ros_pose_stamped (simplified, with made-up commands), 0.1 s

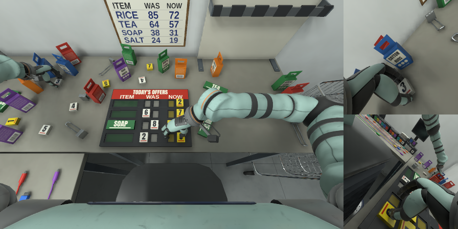R 287 -10 36, -11 5 -99, 0 100 5, 36, tips 13 14 104, 18 63 105, 3 63 105. L 566 551 14, 0 0 -100, -100 0 0, 32, tips 13 -14 104, 17 -59 105, 3 -60 105. Base. Head 0 54. Camera 139 1 504, 45 0 -89, 0 -100 0
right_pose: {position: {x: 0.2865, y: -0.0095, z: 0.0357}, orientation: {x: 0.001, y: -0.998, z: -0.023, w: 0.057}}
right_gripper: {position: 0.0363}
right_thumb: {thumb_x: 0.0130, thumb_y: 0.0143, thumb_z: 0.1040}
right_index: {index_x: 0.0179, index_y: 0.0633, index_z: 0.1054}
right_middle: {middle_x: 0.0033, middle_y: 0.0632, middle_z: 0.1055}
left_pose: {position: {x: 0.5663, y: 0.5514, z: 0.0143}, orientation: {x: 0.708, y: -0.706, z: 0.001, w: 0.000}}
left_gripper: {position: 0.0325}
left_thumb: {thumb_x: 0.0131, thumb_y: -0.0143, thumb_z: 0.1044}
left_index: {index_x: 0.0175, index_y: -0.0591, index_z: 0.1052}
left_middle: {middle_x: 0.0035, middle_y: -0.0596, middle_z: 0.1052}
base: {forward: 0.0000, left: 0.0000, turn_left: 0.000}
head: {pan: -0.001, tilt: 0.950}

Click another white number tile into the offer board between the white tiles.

right_pose: {position: {x: 0.2864, y: -0.0094, z: 0.0254}, orientation: {x: 0.002, y: -0.998, z: -0.032, w: 0.060}}
right_gripper: {position: 0.0336}
right_thumb: {thumb_x: 0.0130, thumb_y: 0.0173, thumb_z: 0.1050}
right_middle: {middle_x: 0.0033, middle_y: 0.0630, middle_z: 0.1054}
left_pose: {position: {x: 0.5672, y: 0.5513, z: 0.0152}, orientation: {x: 0.708, y: -0.706, z: 0.000, w: 0.001}}
left_gripper: {position: 0.0179}
left_thumb: {thumb_x: 0.0147, thumb_y: -0.0364, thumb_z: 0.0989}
left_index: {index_x: 0.0169, index_y: -0.0449, index_z: 0.1019}
left_middle: {middle_x: 0.0037, middle_y: -0.0516, middle_z: 0.1029}
